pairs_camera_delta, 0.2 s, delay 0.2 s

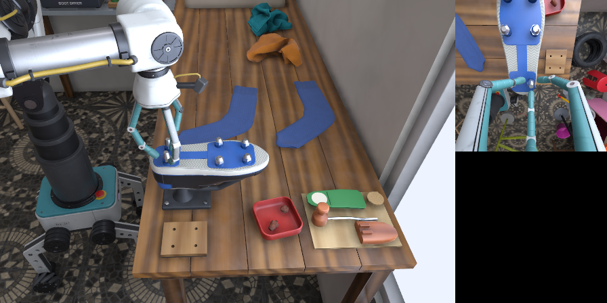R -131 4 757, -1 72 69, -46 61 -64, 30, tips 0 -22 199, 19 11 200, -18 11 199. Base. Camera 710, 1 -72 -70

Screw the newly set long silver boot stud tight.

position x=-1 y=+0 z=+0 rotation rx=+0.9 ry=-41.8 rz=-40.3 grip=-1 thumb thumb_x=+0 thumb_y=+0 thumb_z=+0 index index_x=+0 index_y=+0 index_z=+0 middle middle_x=+0 middle_y=+0 middle_z=+0 | base forward=+0 left=+0 turn_left=+0.0
